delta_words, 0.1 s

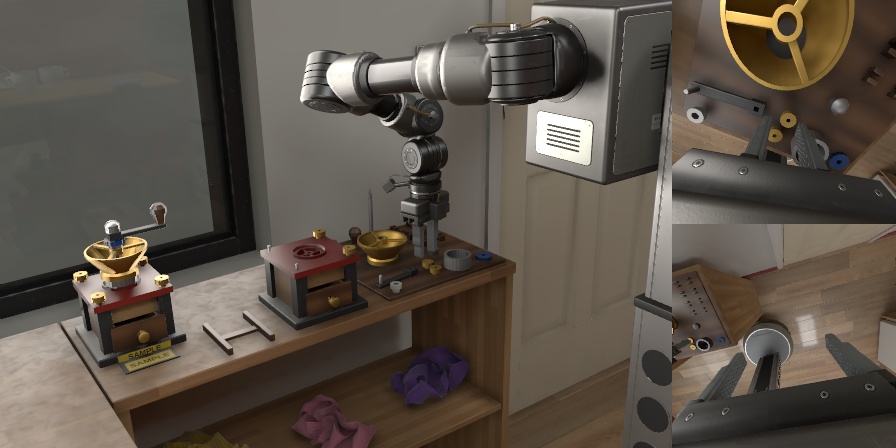R 532 307 1769, 0 100 0, 85 0 52, 110. L 162 619 1500, 0 100 0, 69 0 72, 34. Base. Camera 674, -2 35 94, 100 5 0

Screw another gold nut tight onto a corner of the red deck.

R right 0 L right 5 down 4 away 4 ccw 2 B500500500
